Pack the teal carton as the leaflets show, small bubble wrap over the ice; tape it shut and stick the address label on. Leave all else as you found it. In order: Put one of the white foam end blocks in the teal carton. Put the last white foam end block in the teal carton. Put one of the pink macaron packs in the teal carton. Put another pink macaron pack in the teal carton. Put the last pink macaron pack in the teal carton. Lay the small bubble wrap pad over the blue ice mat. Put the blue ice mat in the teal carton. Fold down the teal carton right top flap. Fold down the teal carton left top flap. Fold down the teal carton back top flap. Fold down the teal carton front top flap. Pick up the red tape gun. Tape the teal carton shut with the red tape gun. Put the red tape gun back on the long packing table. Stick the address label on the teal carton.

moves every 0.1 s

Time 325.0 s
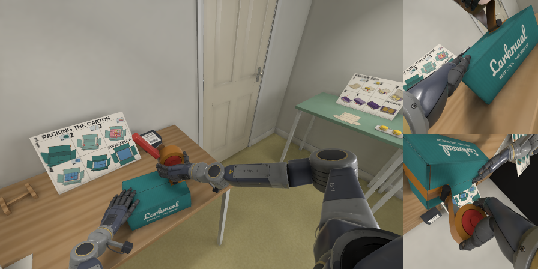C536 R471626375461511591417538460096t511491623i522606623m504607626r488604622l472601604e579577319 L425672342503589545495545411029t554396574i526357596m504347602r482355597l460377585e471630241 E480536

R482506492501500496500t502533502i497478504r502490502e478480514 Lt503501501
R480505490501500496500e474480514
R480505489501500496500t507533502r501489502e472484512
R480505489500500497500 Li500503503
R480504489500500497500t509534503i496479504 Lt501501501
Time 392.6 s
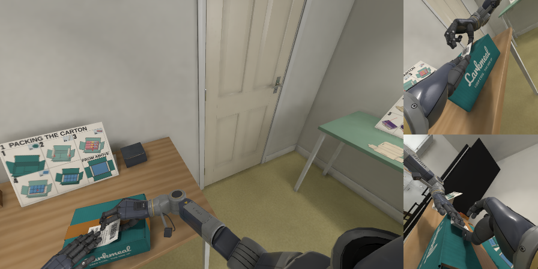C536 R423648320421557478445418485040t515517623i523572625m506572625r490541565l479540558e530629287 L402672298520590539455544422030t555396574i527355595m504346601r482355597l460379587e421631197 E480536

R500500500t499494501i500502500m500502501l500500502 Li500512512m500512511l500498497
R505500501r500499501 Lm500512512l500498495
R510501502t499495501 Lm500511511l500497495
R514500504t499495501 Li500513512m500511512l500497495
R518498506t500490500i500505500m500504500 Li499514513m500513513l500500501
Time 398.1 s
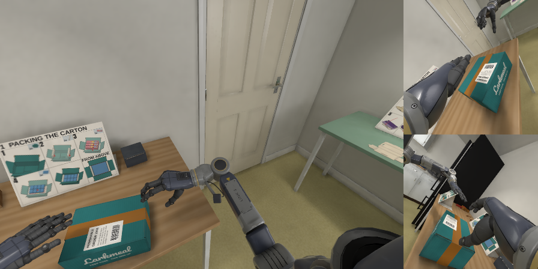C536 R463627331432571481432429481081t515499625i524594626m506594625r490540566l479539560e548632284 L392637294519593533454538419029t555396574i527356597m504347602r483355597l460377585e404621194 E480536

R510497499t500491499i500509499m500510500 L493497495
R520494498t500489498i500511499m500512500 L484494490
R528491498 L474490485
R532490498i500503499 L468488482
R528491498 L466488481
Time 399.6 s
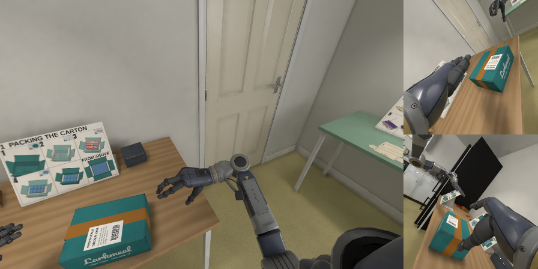C536 R479622330432571481432429481096t515488623i523602626m506606625r490540566l479539560e552633281 L370630283519593533454538419029t555396574i527356597m504347602r483355598l460377585e395611192 E480536

hold
hold
hold
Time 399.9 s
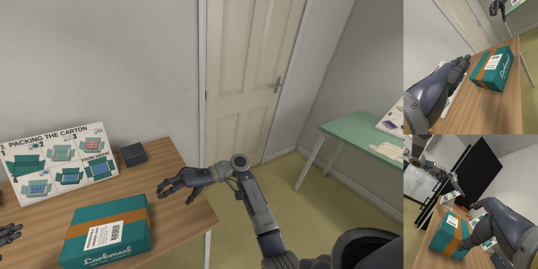C536 R479622330432571481432429481096t515488623i523602626m506606625r490540566l479539560e552633281 L370630283519593533454538419029t555396574i527356597m504347602r483355598l460377585e395611192 E480536

hold
hold
hold
hold
hold
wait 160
done
